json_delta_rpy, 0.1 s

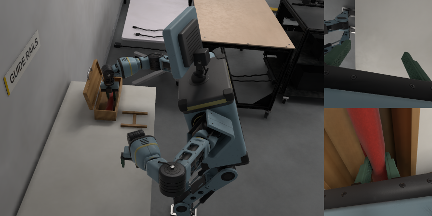R 575 -374 27, -10 1 -99, -99 -3 10, 28. L 354 263 139, -1 -12 -99, 100 -2 -1, 110. Base. Camera 291 1263 1331, -2 -77 -63, -100 -4 8

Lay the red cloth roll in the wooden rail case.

{"right": {"grip": 0.29}}
